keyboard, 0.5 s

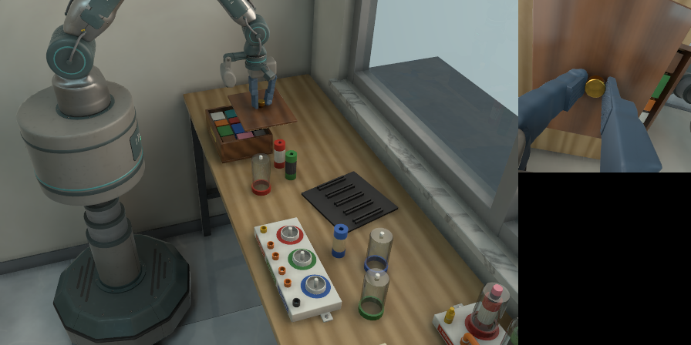R -19 850 1441, 0 100 0, -96 0 -29, 24. Base. Camera 1000, -1 62 79, 100 1 0

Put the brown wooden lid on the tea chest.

> a49 f26 w8 q1 x24
